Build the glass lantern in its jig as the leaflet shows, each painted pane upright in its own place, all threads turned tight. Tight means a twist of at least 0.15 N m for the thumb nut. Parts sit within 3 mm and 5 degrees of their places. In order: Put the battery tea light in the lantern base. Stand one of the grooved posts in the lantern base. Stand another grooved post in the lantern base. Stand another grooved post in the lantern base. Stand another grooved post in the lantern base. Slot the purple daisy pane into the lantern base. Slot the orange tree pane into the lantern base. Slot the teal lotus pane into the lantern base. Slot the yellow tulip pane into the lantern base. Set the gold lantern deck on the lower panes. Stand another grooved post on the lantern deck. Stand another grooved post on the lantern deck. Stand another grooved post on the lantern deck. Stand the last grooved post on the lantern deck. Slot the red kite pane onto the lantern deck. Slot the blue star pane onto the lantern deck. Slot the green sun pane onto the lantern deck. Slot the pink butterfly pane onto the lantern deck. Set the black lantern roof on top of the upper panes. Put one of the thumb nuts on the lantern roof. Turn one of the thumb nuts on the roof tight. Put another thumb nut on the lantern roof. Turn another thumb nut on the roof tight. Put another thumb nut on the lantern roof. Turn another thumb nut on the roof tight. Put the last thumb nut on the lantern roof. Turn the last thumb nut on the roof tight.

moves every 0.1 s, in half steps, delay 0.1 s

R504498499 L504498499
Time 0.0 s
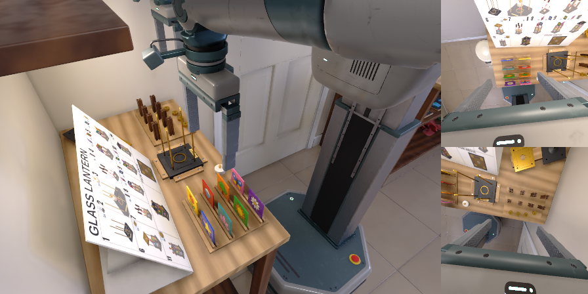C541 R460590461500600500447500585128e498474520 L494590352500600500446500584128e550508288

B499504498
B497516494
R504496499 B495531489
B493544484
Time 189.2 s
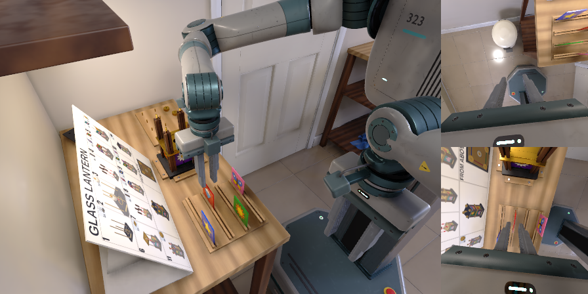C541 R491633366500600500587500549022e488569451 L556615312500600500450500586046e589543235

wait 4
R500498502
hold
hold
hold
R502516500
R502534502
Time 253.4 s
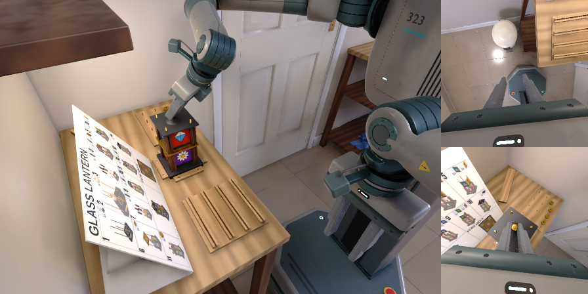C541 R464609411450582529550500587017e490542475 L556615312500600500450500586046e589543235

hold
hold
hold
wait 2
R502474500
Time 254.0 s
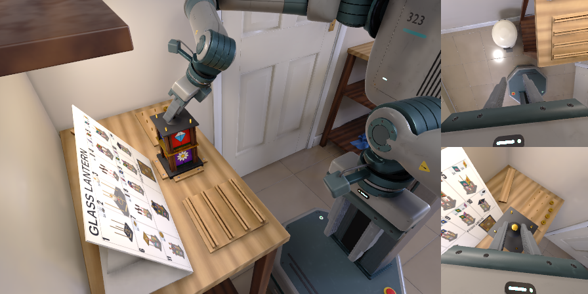C541 R464610411450582529550500587036e490542475 L556615312500600500450500586046e589543235

R502452504500498498500
R494442524497490494500e520442546
R486448549495478490497e541446584
R478466572491470483500e566462624
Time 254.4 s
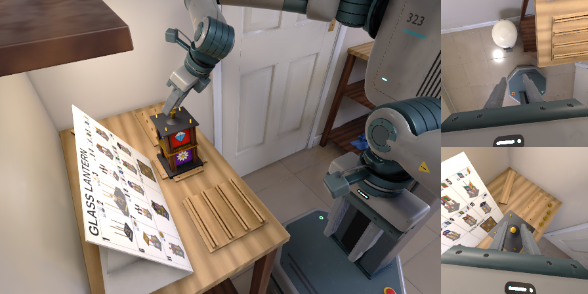C541 R463602414451583525545499589033e493535481 L556616312500600500450500586046e589543235

R475484586492464481500
R472500594492462479500
R472510596494460477500
R472524596494460477500
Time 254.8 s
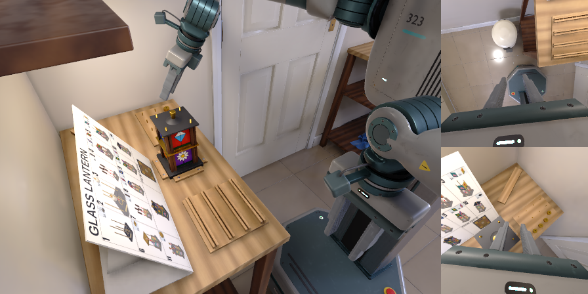C541 R458601429458590512525499597033e507535503 L556615312500600500450500586046e589543235

R474538596496460478500
R474552596498460478500
R474562596498458478500
R474568598500458478500
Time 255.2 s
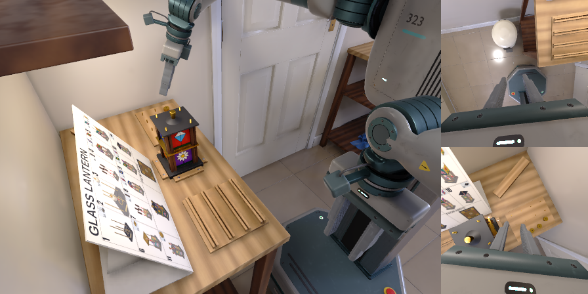C541 R454608443468595502505500600033e517537514 L556615312500600500450500586046e589543234

R474570600502460478500
R476570600504460478500
R476570600504460478500e502506504
R476570600506460478500e491504493
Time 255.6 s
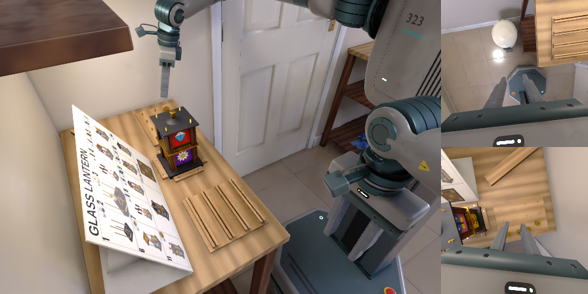C541 R449622462483599496478500598033e524541520 L556615312500600500450500586046e589543234

R476568600508460481500e479504484
R478568599510460481500
R478566591509464483500
R484564569507472487500
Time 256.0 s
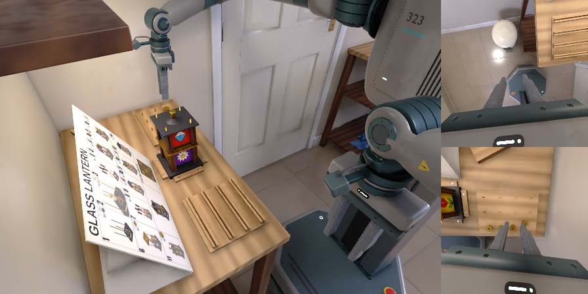C541 R444634479496600497457501590033e520542517 L556615312500600500450500586046e589543234

R490562547507482493500
R496556526
R501548510
R502532502502498500500
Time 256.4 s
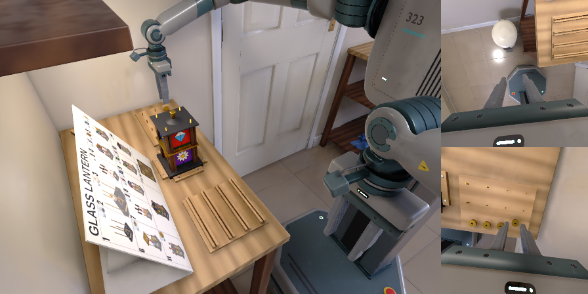C541 R443643485500600500450501587033e517544514 L556615312500600500450501586046e589543234

hold
hold
hold
hold
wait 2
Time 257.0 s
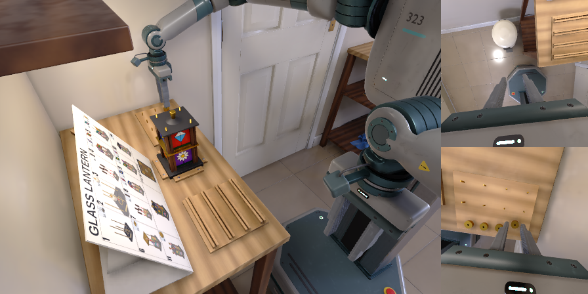C541 R443646485500600500449500586033e516545513 L556615312500600500450501586046e589543234

R504512502
R506528504
R506540504
R504538502
R504526500
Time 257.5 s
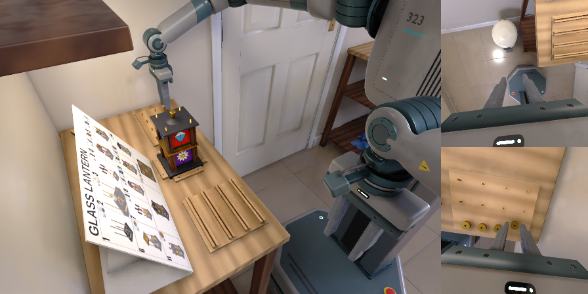C541 R443651486501600500449500586033e515547512 L556615312500600500450501586046e589543234

hold
hold
hold
hold
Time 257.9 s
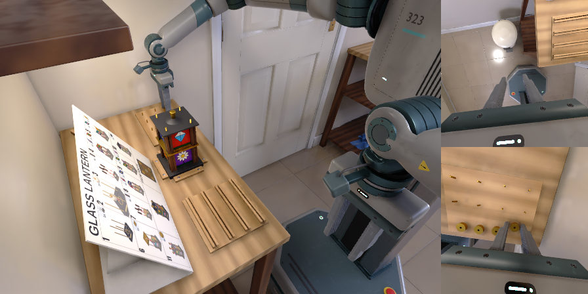C541 R443654486500600500449500586033e515548511 L556615312500600500450500586046e589543234

R502496498500500502484
hold
hold
hold
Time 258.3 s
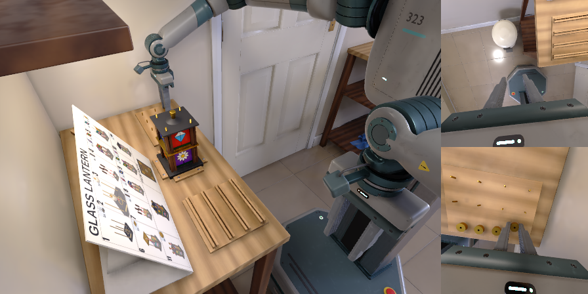C541 R443654485500600500449500586022e515547512 L556615312500600500450501586046e589543234

R502496500500500500492
hold
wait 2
R502474498
R502448496
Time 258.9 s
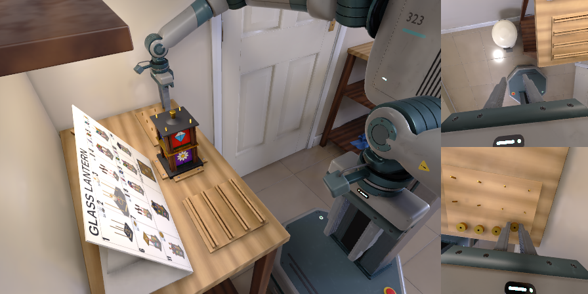C541 R443653486500600500449500586022e515547512 L556615312500600500450501586046e589543234

R505414482
R511394463e509468513
R517390437
R523398416
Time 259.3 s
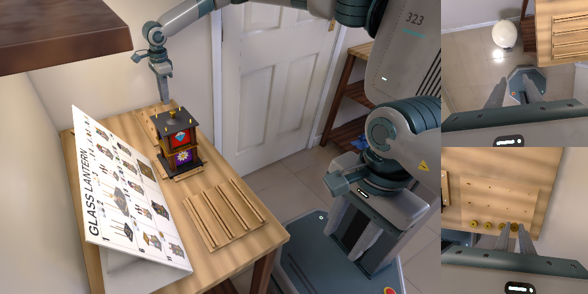C541 R444638481499600500449500586022e518543515 L556615312500600500450501586046e589543234

R526406400
R525410394
R525412390
R527412390
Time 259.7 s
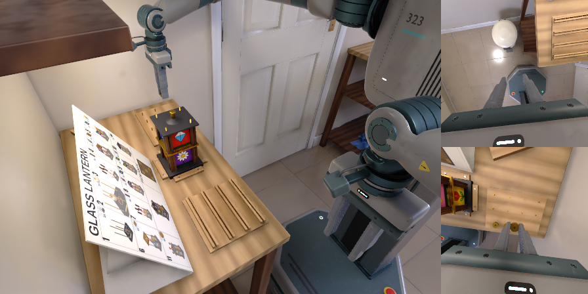C541 R448623463499600500449499586022e516539513 L556615312500600500450501586046e589543234

R527412390
R527412390e459470457
R527416388e456468450
R528424384e452468444
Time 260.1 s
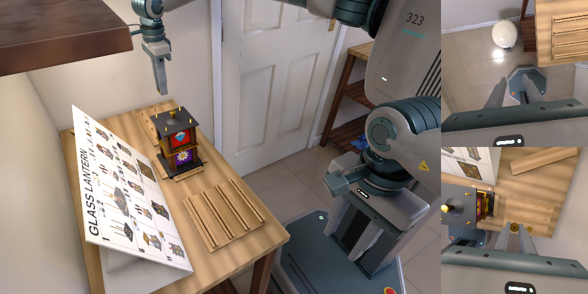C541 R451610447499600500449499586022e512537509 L556615312500600500450501586046e589543234

R530442378e449474436
R533464370e446478427
R533482366e443482417
R533494364e443484411
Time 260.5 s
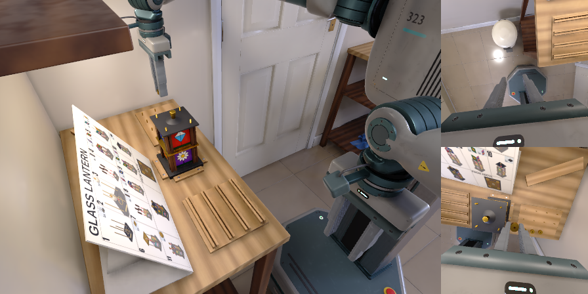C541 R456601424499600501449499586022e502531496 L556615312500600500450501586046e589543235

R533500368e445488407
R530504376e451492410
R525506398
R520508425
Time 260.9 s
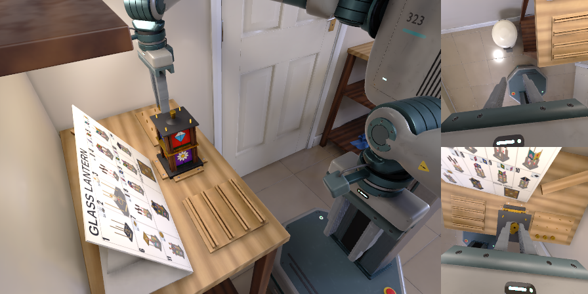C541 R461602403500600501449499586022e493529481 L556615312500600500450501586046e589543235

R512514457
R508520479
R505524492
R504524498
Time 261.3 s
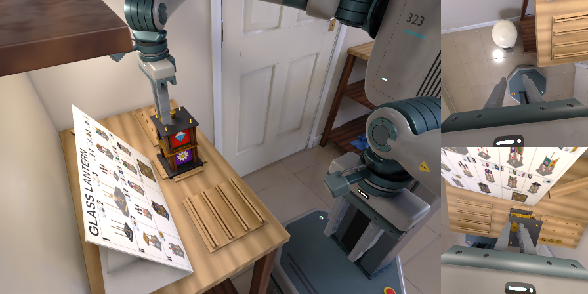C541 R462605397500600500449500586022e491530477 L556615312500600500450500586046e589543235

R502516500
hold
R502500500
hold
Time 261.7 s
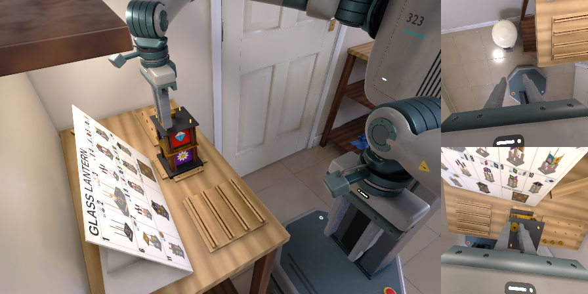C541 R462608397500600500449500586022e491531477 L556615312500600500450500586046e589543235

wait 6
R502500500
R502502498500500498500
R502506498
R502508498
R504510500
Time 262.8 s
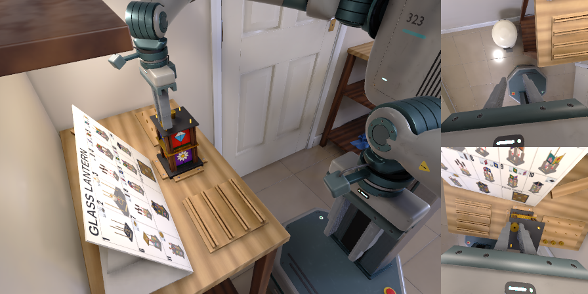C541 R462609397501600500449500586022e491532476 L556615312500600500450500586046e589543235

R504510500
R504510500
R502510500
R502508500
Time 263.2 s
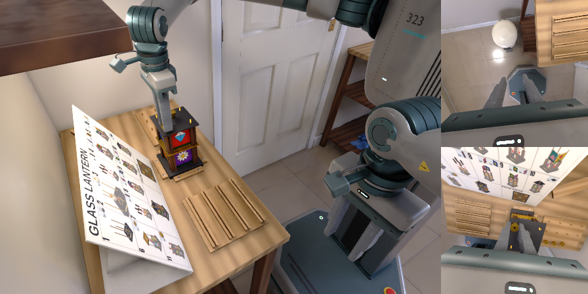C541 R462611397501600500449500586022e491533476 L556615312500600500450500586046e589543235

hold
hold
R502498500500540500490
R502498500500578500500e497498492
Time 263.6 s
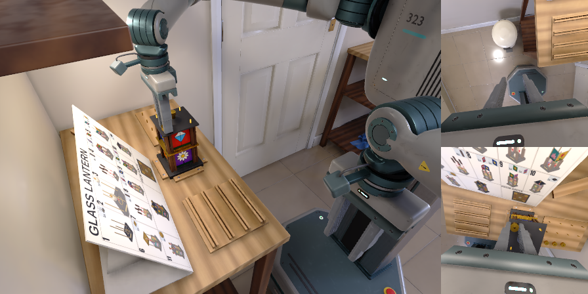C541 R462612397501600500450500587022e491533476 L556615312500600500450500586046e589543235

R502498498500608500500
R502498498502618500500e497496492
R502498498502620500500
R502498498502620500500e497496492
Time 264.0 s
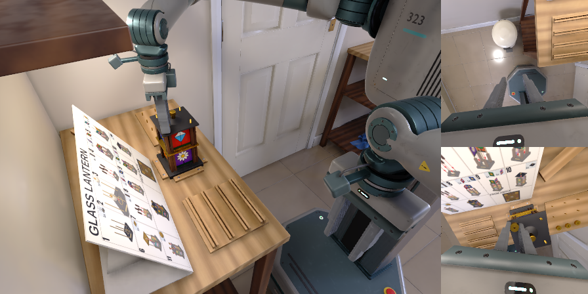C541 R462612397501600500507500600022e491533476 L556615312500600500450500586046e589543235

R502498498500620500500
R502498500500622500500
R502498500500622500500e499494494
R502498500502622500500
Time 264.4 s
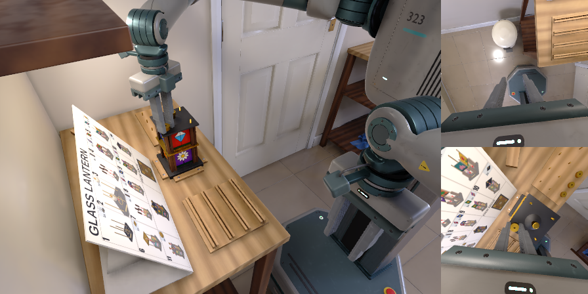C541 R462612397501600500570499571022e491532476 L556615312500600500450500586046e589543235

R502498500502620500500
R502498500502614500500
R502498500500582500500
hold
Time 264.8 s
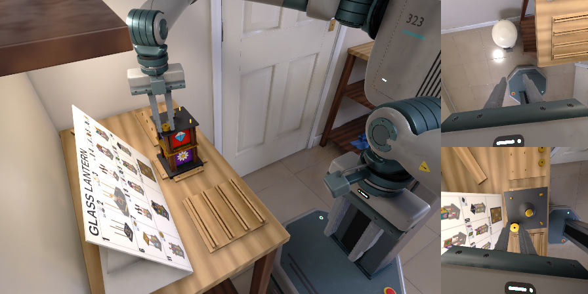C541 R462612397501600500599499512022e491532476 L556615312500600500450500586046e589543235

R502498500500516500500
hold
hold
hold
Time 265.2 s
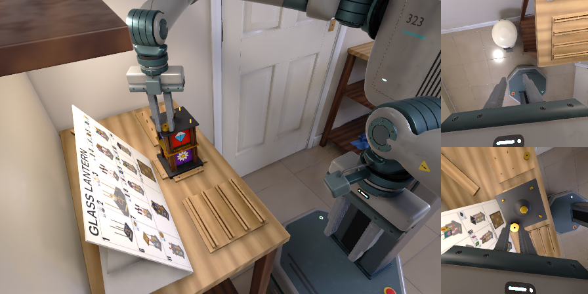C541 R462612397501600500600499499022e491532476 L556615312500600500450500586046e589543235

R502498500500454500510e497496492
R502498500500408500500
R502498500500374500500
R502498500498362500500
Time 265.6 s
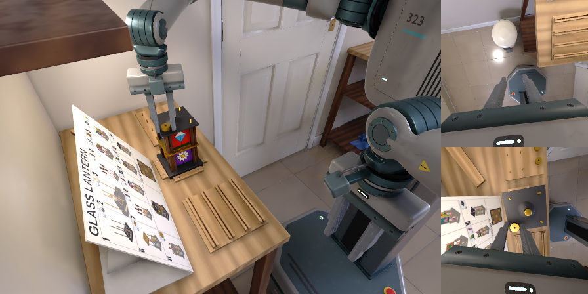C541 R462612397501600501592499539032e491532476 L556615312500600500450500586046e589543235

R502498500498358500500e498502496
R502498500500358500500
R502496500500358500500
R504498500500358500500
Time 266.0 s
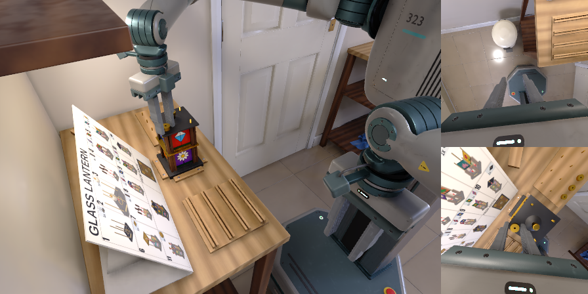C541 R462612397501600500534499594032e491532476 L556615312500600500450500586046e589543235

R504498500500358500500e498500496
R504498500498358500500
R502496500498358500500
R502498500500356500500
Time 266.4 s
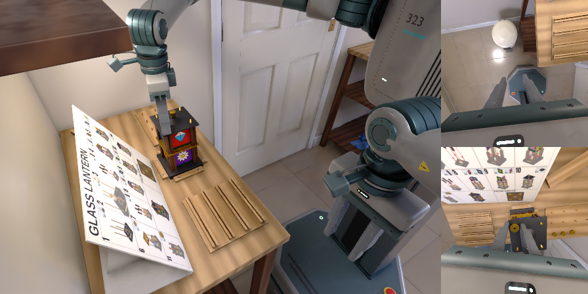C541 R462612397501600500464500593032e491533476 L556615312500600500450500586046e589543235

R502498500500356500500e497500492
R502498500500356500500
R502496500498358500500
R502496500498358500500
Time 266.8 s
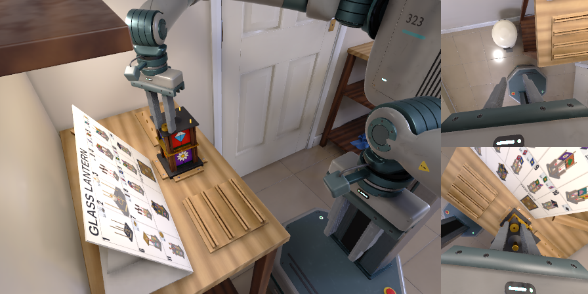C541 R462612397501600500403501526032e491533476 L556615312500600500450500586046e589543235

R502496500498358500500e498502496
R502498500500358502500
R504498500500358502500
R504498500498358500500e498500496
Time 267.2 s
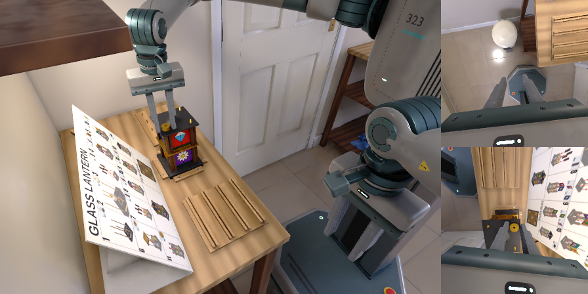C541 R462612397501600500415501447032e491534476 L556615312500600500450500586046e589543235

R504498500498358500500
R502498500498358500500
R502498500498356500500
R502498500500356500500e498500496
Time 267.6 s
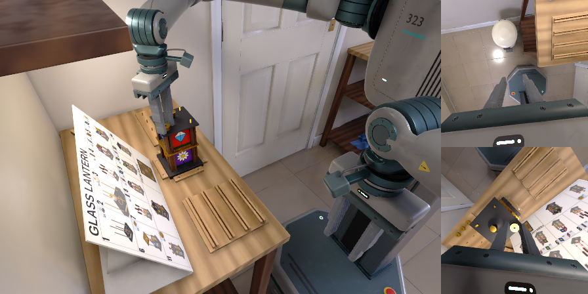C541 R462612397501600500482500402032e491534476 L556615312500600500450500586046e589543235

R502498500500358500500
R502496500498358502500
R502496500498358500500
R504496500498364500500e498504498
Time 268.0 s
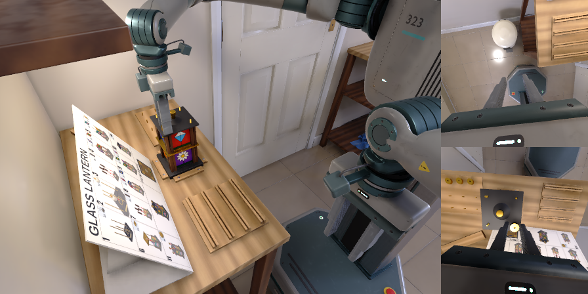C541 R462611397501600500560500420032e491535477 L556615312500600500450500586046e589543235

R504498500500402500500
hold
hold
hold
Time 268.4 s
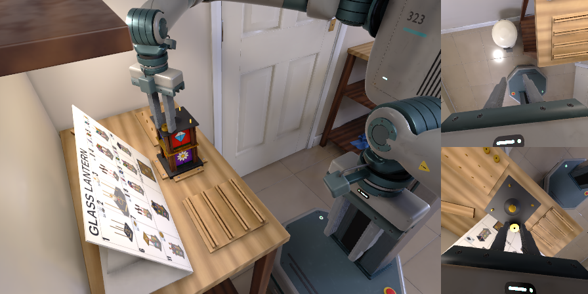C541 R462612397501600500588499452032e491535476 L556615312500600500450500586046e589543235

hold
hold
R502498500500546500482
R502498500500592500500e498500496
R502498500500626500500
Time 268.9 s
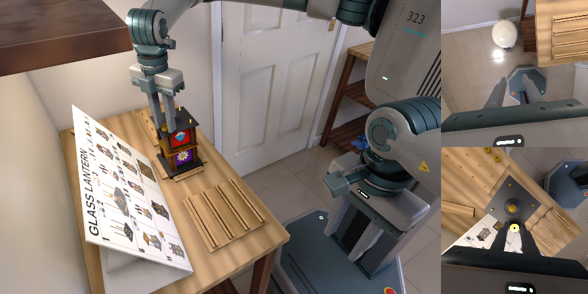C541 R462611397501600500581499442023e491535477 L556615312500600500450500586046e589543235

R502498500502638500500e498496496
R502498500502642500500
R502498500502642500500
R502498500502642500500e498498496
